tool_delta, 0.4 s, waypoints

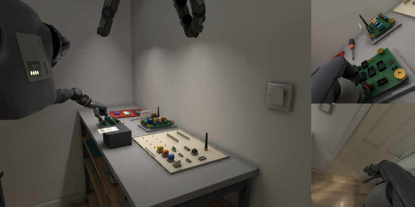R -10 -39 301, 0 100 0, 100 0 6, 96, tips 15 -12 123, 21 106 124, 4 106 125, -13 107 122, -28 104 102. L -308 366 1196, 17 98 11, -84 20 -50, 0, tips 15 -42 123, 16 -55 125, 6 -45 63, -11 -43 56, -22 -42 51. Base. Camera 414, 0 21 98, 100 0 0

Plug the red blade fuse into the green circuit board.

R503501499500500500500 L500505513497500500501t506463477i509540473m500500500r500500500l500500500 B500500500
